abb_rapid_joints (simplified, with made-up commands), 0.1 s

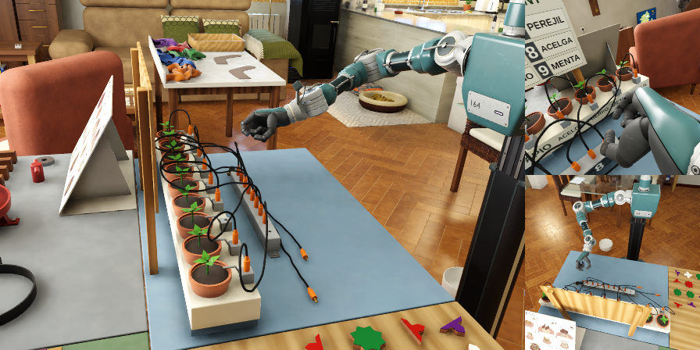R joints 25 73 -44 109 5 -42 138, 595 -343 945, 67 41 -62, 58 -81 9, 10, tips 18 29 106, 18 64 108, 7 44 71, -10 41 61, -22 40 55. Torso joints 716. Base. Camera 998 841 1414, -32 -85 -42, -94 33 5
MoveAbsJ [24.5,72.9,-44.1,109.3,5.1,-42.1,137.9], v10, fine, tool0;
g_MoveTo 9.6;
Set_thumb [18.4,29.4,106.4];
Set_index [17.6,64.0,107.7];
Set_middle [6.6,44.1,70.7];
Set_ring [-10.0,40.8,61.3];
Set_little [-22.1,39.7,55.3];
Set_torso [716.2];
Set_base [0.0,0.0,0.0];

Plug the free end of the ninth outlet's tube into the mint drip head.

MoveAbsJ [31.6,74.8,-45.9,114.4,17.5,-44.8,124.2], v300, fine, tool0;
g_MoveTo 9.8;
Set_thumb [18.2,29.3,106.4];
Set_index [17.5,64.3,107.6];
Set_middle [6.6,43.7,73.6];
Set_ring [-10.0,40.7,62.7];
Set_little [-21.7,39.8,56.6];
